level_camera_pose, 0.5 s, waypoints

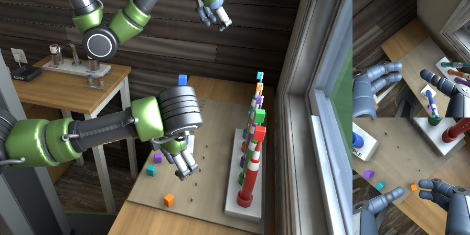R 8 506 469, 18 98 6, 58 -6 -81, 26, tips 0 -22 129, 12 21 130, -12 21 130. L 127 275 842, 29 90 34, 52 15 -84, 33, tips 0 25 129, 12 -25 130, -12 -25 131. Base. Camera 623, 1 60 80, 100 -1 0
R502626367518598506558494419026t500500500i500500500m500500500 L532569461529590534552515416033t500500500i500500500m500500500 B500500500

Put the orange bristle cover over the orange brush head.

R495644359517597520574500433026m500501500
